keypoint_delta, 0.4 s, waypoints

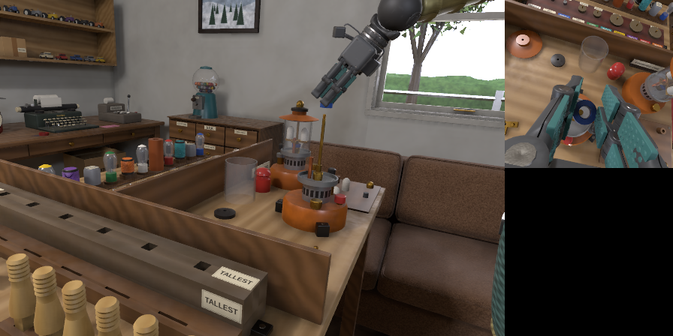R 183 34 835, -52 80 30, 49 -1 87, 27. Camera 358, 1 27 96, 100 -5 0

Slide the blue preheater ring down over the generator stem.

R498613500512501519486501473
